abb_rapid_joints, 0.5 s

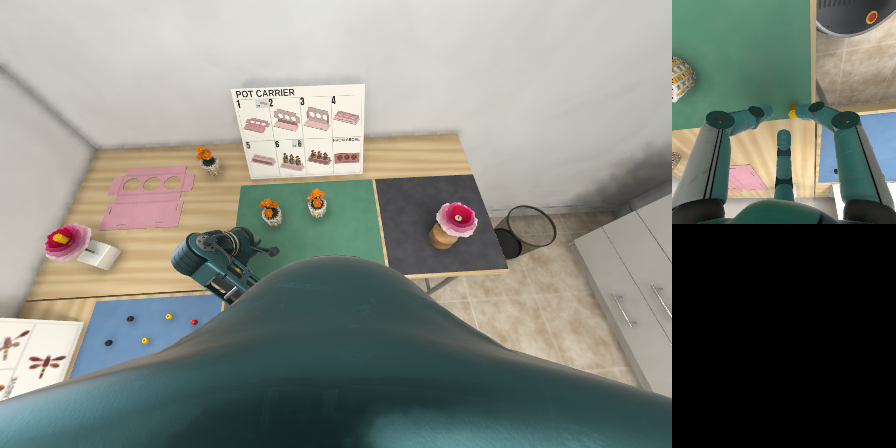R joints -55 8 115 -41 -111 -105, 331 256 89, 5 14 -99, -81 59 5, 32, tips 0 -24 153, 21 12 152, -21 12 153. Torso joints 685. Base. Camera 93 0 778, 45 0 -89, -1 -100 0
MoveAbsJ [-55.3,8.4,115.2,-40.7,-110.8,-105.0], vmax, fine, tool0;
g_MoveTo 32.0;
Set_thumb [0.0,-24.2,152.6];
Set_index [21.1,12.2,152.3];
Set_middle [-21.0,12.2,152.6];
Set_torso [685.3];
Set_base [0.0,0.0,0.0];

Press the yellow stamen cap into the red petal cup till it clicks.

MoveAbsJ [-63.5,19.5,94.4,-43.1,-110.1,-103.1], vmax, fine, tool0;
g_MoveTo 32.2;
Set_thumb [0.0,-24.5,152.7];
Set_index [21.3,12.1,152.2];
Set_middle [-21.3,12.4,153.0];
Set_base [0.1,0.0,0.0];
